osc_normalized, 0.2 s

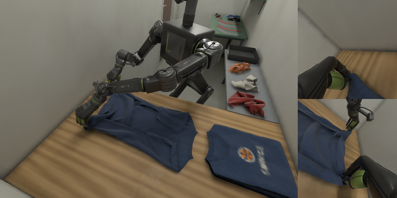R 462 -138 50, 8 2 -100, 93 36 8, 0, tips 14 41 124, 17 55 125, 4 52 125, -12 48 122, -28 50 109. L 728 61 64, 22 0 -98, -98 0 -22, 0, tips 13 -41 125, 21 -50 126, 4 -52 126, -13 -47 121, -27 -49 109. Base. Camera 717 633 675, -42 -60 -69, -83 56 2

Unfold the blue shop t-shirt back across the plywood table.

[0.025, -0.016, -0.016, 0.003, 0.005, 0.000, 1.00, 0.000, 0.000, 0.000, 0.000, 0.000, 0.000, 0.000, 0.000, 0.000, 0.000, 0.000, 0.000, 0.000, 0.000, 0.000, 0.025, -0.016, -0.021, 0.003, 0.005, 0.000, 0.99, 0.000, 0.000, 0.000, 0.000, 0.000, 0.000, 0.000, 0.000, 0.000, 0.000, 0.000, 0.000, 0.000, 0.000, 0.000, 0.180, -0.114, 0.000]
